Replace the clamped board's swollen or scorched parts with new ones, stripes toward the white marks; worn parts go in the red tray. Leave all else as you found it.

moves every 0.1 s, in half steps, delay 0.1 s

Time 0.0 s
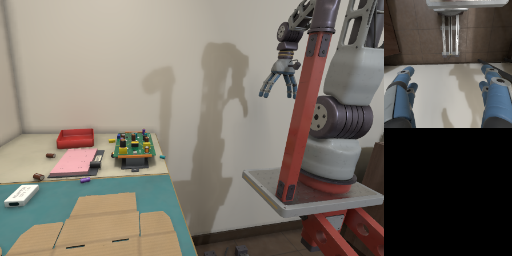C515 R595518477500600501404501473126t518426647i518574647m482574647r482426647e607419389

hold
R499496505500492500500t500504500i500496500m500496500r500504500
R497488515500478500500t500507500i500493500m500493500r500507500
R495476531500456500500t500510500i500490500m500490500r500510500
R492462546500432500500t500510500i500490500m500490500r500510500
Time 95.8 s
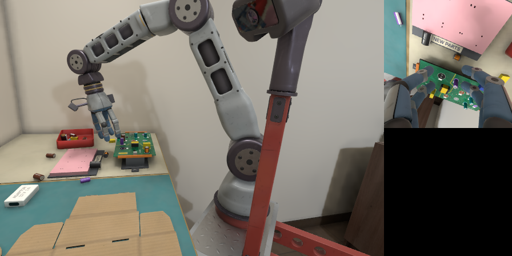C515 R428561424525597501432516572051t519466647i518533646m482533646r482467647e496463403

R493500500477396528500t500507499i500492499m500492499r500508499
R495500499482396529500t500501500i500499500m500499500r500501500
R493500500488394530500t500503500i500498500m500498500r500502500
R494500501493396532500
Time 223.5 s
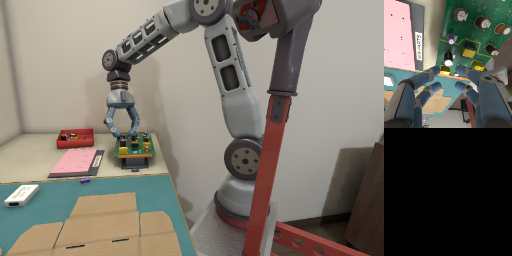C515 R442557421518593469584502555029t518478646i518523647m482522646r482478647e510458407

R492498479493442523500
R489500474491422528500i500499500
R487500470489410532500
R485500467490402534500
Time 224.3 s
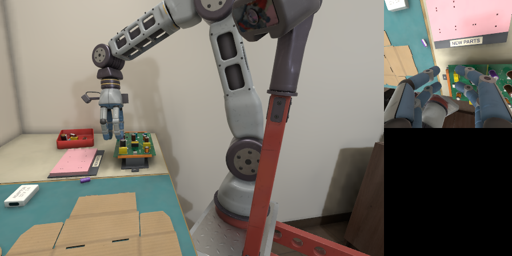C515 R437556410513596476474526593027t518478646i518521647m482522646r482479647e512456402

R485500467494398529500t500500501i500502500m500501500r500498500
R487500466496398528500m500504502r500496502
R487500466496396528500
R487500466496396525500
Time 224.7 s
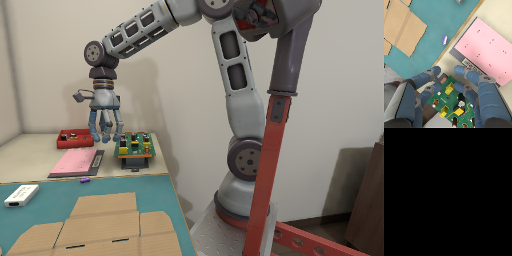C515 R434556403509598481414517547025t518479647i518520646m482520646r482480646e513456398

R485500467498396524500
R485500467499396522500t500501500i500500501m500499500
R487500466499396522500
R487500466500396521500
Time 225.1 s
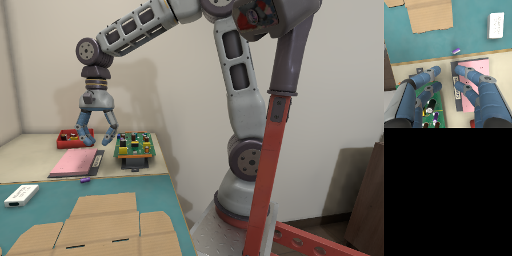C515 R431556396505599485404501473026t518479647i518521646m482521647r482479647e514455396

R485500467502394520500i500499500
R485500467503394517500r500501500
R487500466505394516500
R487500466505396516500
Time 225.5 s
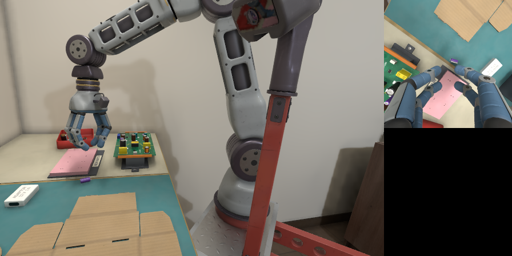C515 R428556388502599490450492414025t518480647i518521647m482520647r482480647e514455393

R485500467505396513500
R486500469505400513500t500501500i500499500m500499500
R487500470506408510500
R490506476507424508500
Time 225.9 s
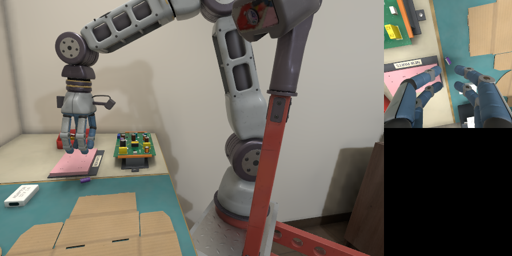C515 R425556382498600494523495403024t518480647i518520647m482520647r482480647e513455390

R492522482506442506500
R496540489502460503500
R499560494501478502500
R501562497
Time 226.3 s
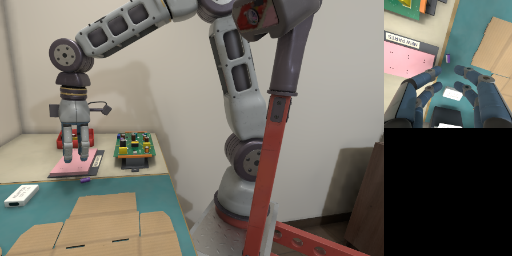C515 R423562378496600497558499419023t518481647i518520647m482519647r482480647e511456388

R500548500
R500528500500500500500
R500512500
hold
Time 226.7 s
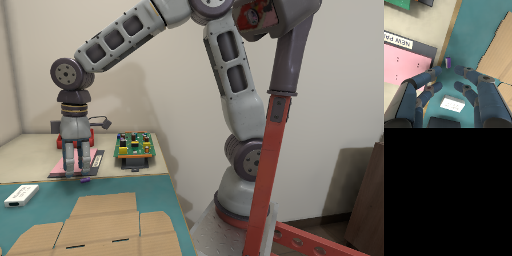C515 R423571378496600497560500420023t518481647i518520647m482519647r482480647e506458388

hold
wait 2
R498518497
R497536495500498500500
R497542495
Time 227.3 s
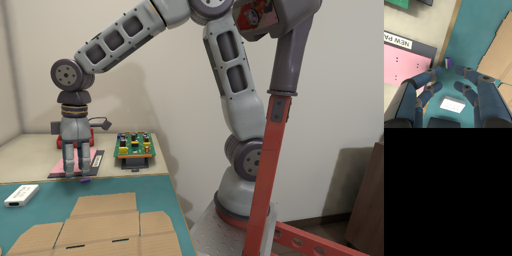C515 R423573378496600497559500420023t518481647i518520647m482519647r482480647e505458388

R497532499
R500520500
R500506500
hold
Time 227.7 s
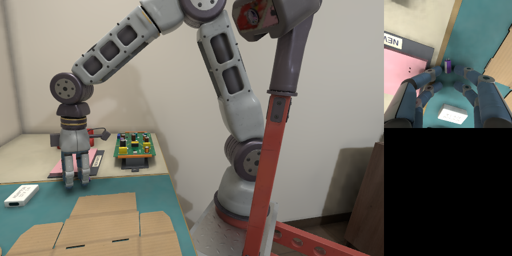C515 R423579377496600497560500420023t518481647i518520647m482519647r482480647e501460387

Rt500502500i500498500m500498500r500502500
Rt500505500i500495500m500495500r500506500
Rm500495500
Rt500506500i500495500m500495500r500506500
Rt500507499i500495500m500495500r500506500
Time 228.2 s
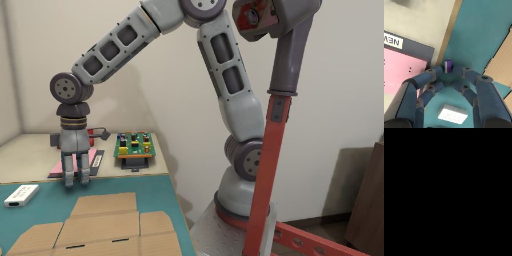C515 R422579377496600497560500420018t518482647i518516647m482516647r482484647e501460387

R502504499t500507499i500495500m500495500r500506500
Rt500507499i500495500m500495500r500506500
Ri500494500m500494500r500506500
Rt500501500i500499500m500494500r500505500
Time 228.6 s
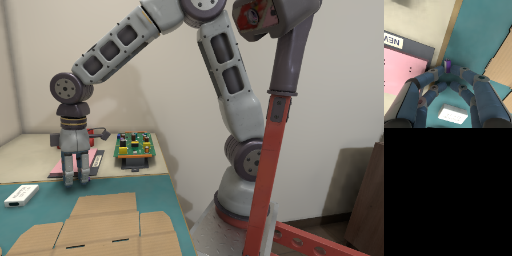C515 R422579377496600497560500420010t518487647i518512647m482511647r482491647e501460387

Rt500503499i500497499m500498499r500502499
Rt500507497i500492497m500495497r500506497
Rt500508497i500490496m500493496r500508496
Rt500509497i500489496m500492496r500508496
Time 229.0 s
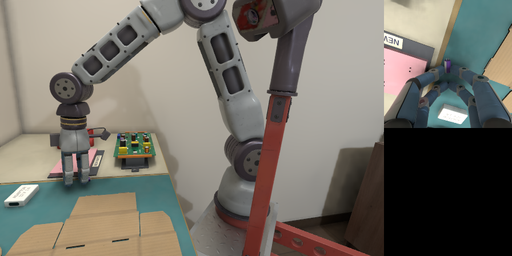C515 R422579377496600497560500420009t518487647i518512647m482507647r482494647e501460387

Rt500508497m500493497
hold
hold
R502484499
R502460499
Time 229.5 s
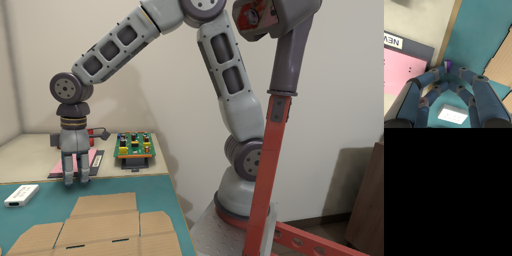C515 R423579377496600497560500420007t518488647i518511647m482507646r482495646e501460387

R500430500
R499414503500502500500
R503416510500508500500
R506434518499518498500
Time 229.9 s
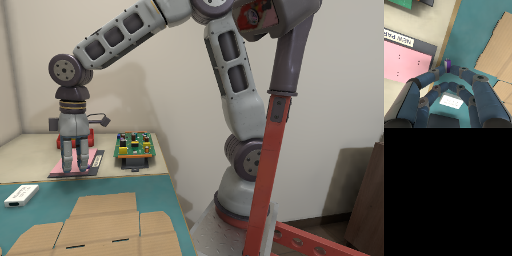C515 R423566377496600497560500420007t518488647i518511647m482507646r482495646e508457388

R510460536499536498500
R515484554498554497500
R522496573500572496500
R527500589499588494500
